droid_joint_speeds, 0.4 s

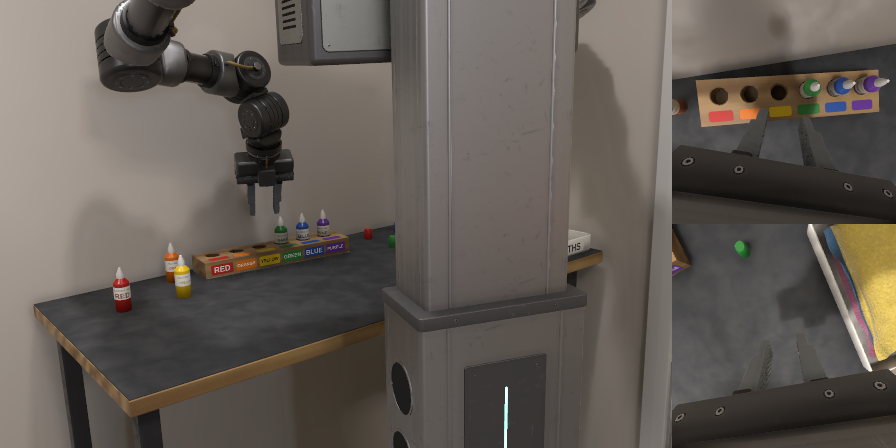R joints 78 33 -115 111 -59 -32 160, 455 -222 128, 21 1 -98, 7 -100 0, 30. L joints 64 21 -89 89 -67 -43 145, 562 128 129, 38 -2 -93, -6 -100 0, 38. Torso joints 871. Base. Camera -845 392 425, 93 -27 -23, -29 -96 -4

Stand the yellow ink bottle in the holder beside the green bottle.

[0.00, 0.00, 0.00, 0.00, 0.00, 0.00, 0.00, 0.73, -0.08, 0.37, 0.02, 0.47, -0.04, -0.10, 0.06, 0.66, 0.000, 0.000, 0.000, 0.000]
